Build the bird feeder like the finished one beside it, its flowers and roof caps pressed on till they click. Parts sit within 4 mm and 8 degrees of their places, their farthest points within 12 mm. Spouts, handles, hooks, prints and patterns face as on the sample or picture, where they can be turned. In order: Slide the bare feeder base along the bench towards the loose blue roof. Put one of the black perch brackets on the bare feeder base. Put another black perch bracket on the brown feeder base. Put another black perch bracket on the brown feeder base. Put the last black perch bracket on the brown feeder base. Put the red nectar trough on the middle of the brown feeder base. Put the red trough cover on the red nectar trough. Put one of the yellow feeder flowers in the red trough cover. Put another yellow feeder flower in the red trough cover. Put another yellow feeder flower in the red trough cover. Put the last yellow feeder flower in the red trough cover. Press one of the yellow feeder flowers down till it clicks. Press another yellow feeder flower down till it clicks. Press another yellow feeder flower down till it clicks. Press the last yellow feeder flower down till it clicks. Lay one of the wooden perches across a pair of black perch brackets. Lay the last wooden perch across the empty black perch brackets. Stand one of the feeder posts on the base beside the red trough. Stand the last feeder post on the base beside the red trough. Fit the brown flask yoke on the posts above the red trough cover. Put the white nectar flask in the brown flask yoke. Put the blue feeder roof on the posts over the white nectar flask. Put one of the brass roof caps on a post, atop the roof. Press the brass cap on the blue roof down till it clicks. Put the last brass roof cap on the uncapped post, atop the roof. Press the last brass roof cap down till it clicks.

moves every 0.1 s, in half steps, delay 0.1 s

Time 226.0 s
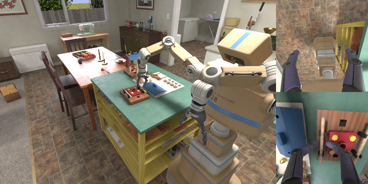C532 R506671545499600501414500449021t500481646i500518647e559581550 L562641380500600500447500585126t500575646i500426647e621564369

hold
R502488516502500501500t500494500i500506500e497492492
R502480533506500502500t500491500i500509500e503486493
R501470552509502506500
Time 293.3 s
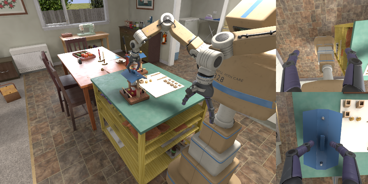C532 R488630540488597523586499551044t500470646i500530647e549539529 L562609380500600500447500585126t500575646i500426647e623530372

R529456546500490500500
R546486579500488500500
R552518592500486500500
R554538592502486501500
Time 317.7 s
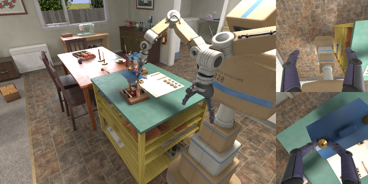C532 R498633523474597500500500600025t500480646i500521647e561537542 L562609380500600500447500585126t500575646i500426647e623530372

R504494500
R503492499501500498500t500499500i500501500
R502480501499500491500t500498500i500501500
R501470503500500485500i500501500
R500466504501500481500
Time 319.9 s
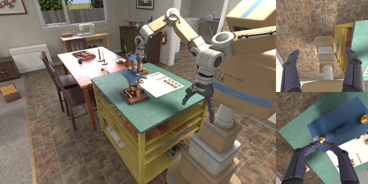C532 R498626524489599500500500600007t500487646i500510647e558533534 L562609380500600500447500585126t500575646i500426647e623530372

Rt500505500
Rt500502499i500498499
Rt500508496i500488494
Rt500517491i500476486
Rt500519490i500473484
Rt500512495i500482491
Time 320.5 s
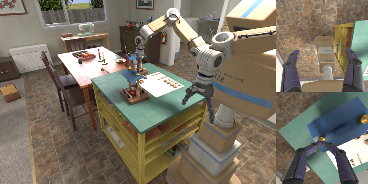C532 R498626524489599500500500600000t500493645i500504646e558533534 L562609380500600500447500585126t500575646i500426647e623530372

Rt500504498i500493497
R504500501498500499500t500501499i500497499
R506502502
R506504502
R504506500t500502499
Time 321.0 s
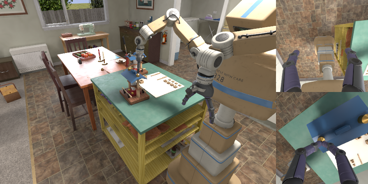C532 R498627524490599499500501600000t500492646i500505647e558534535 L562609380500600500447500585126t500575646i500426647e623530372

R504508500
R504510500
R504512501501500498500t500505498i500493497
R504514501
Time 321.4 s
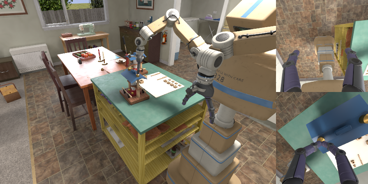C532 R498628524489599500500500600000t500491646i500505646e557534535 L563609380500600500447500585126t500575646i500426647e623530372

Rt500506498
Ri500492497
Rt500505498i500493497
Rt500506498i500492497
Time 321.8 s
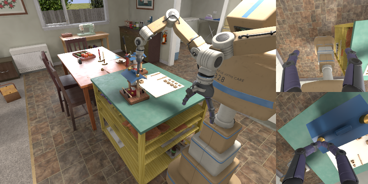C532 R498628524490599500500500600000t500492645i500505646e556535535 L563610380500600500447500585126t500575646i500426647e622531372

R506516502
R505518504
R507522505
R507526505501502496500
R507526505
hold
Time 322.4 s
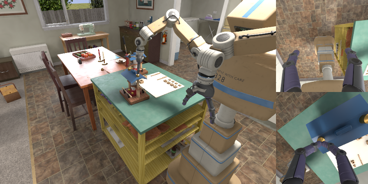C532 R498628524490599500500500600000t500492645i500505646e556535535 L563609380500600500447500585126t500575646i500426647e622531372

R505526504
hold
hold
R506506502500500500500t500503500i500495499
R506484496500500504500t500487502i500512502
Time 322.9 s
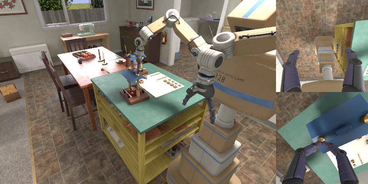C532 R498628524490600500500500600000t500492645i500505645e556535534 L563610380500600500447500585126t500575646i500426647e622531372

R513460477500500511500t500472502i500531502
R527442455500498515500t500468500i500536500e539476515
R548442429501498520500t500477499i500527499e542482523
R558458413500500522500e534494524
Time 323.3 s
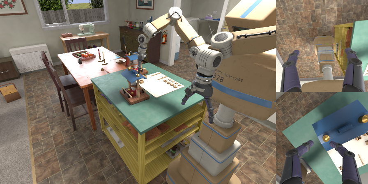C532 R500621518482598500499500600055t500463647i500534647e562531537 L562609380500600500447500585126t500575646i500426647e623530372

R562468408499500523500e523494513
R559476410500500522500e509492499
R553480420499500519500e496496490
R545484434499500514500e486500486
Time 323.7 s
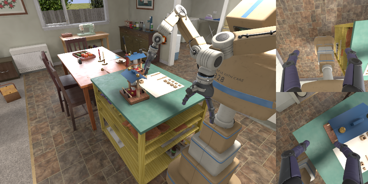C532 R512614499465594500499500600070t500456646i500543647e568529540 L562609380500600500447500585126t500575646i500426647e623531372

R534488453498500510500e484498485
R523492468500500506500e486498486
R516496482499500504500e488502493
R508496490e490506498
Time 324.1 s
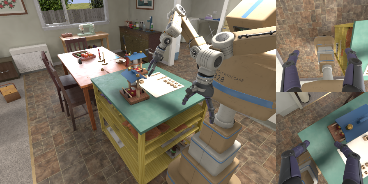C532 R518613490458591500500500600070t500456646i500543646e566528537 L562609380500600500447500585126t500575646i500426647e623531372

Re493506502
hold
hold
hold
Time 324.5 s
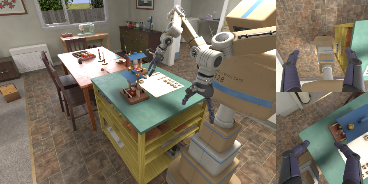C532 R518612490458591499500500600070t500456646i500543646e565529537 L562609380500600500447500585126t500575646i500426647e623531372

R504498500
hold
hold
hold
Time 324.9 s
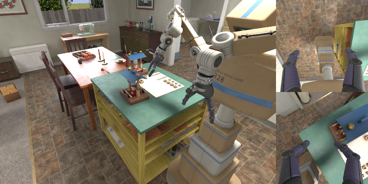C532 R518613490458591499500500600070t500456646i500543646e565529537 L562609380500600500447500585126t500575646i500426647e623531372

hold
hold
hold
hold
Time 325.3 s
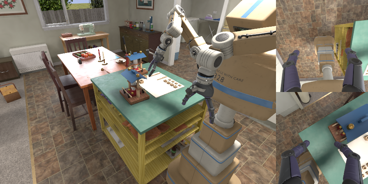C532 R518613490458591499500500600070t500456646i500543646e565529537 L562609380500600500447500585126t500575646i500426647e623531372

done
